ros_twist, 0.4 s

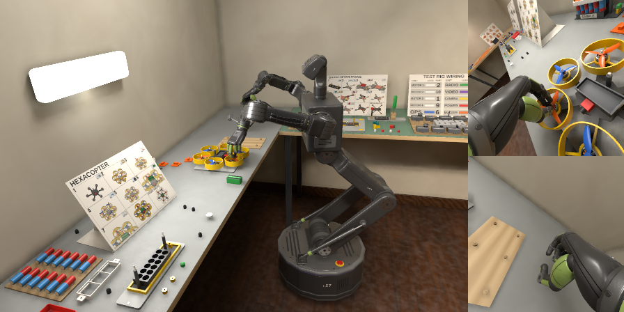R 399 -393 1009, 1 0 -100, 94 -34 1, 11, tips 17 29 106, 18 65 108, 6 44 74, -10 40 66, -21 39 59. L 476 71 889, 7 0 -100, -53 -85 -4, 5, tips 15 -37 124, 24 -57 125, 6 -58 125, -10 -43 56, -22 -42 51. Base. Camera 311 1711 1590, 9 -91 -39, -99 -7 -8

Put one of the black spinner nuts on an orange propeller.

right_twist: {linear: {x: 0.000, y: 0.000, z: 0.000}, angular: {x: 0.00, y: 0.00, z: 0.00}}
right_gripper: {position: 0.010}
right_thumb: {thumb_x: 0.000, thumb_y: 0.000, thumb_z: 0.000}
right_index: {index_x: 0.000, index_y: 0.000, index_z: 0.000}
right_middle: {middle_x: 0.000, middle_y: 0.000, middle_z: 0.000}
right_ring: {ring_x: 0.000, ring_y: 0.000, ring_z: 0.000}
right_little: {little_x: 0.000, little_y: 0.000, little_z: 0.000}
left_twist: {linear: {x: 0.001, y: 0.001, z: -0.001}, angular: {x: 0.05, y: 0.02, z: -0.28}}
left_gripper: {position: 0.000}
left_thumb: {thumb_x: 0.001, thumb_y: 0.005, thumb_z: 0.002}
left_index: {index_x: 0.001, index_y: -0.004, index_z: 0.003}
left_middle: {middle_x: 0.000, middle_y: -0.004, middle_z: 0.001}
left_ring: {ring_x: 0.000, ring_y: 0.000, ring_z: 0.000}
left_little: {little_x: -0.001, little_y: 0.000, little_z: 0.003}
cmd_vel: {linear: {x: 0.000, y: 0.000}, angular: {z: 0.000}}
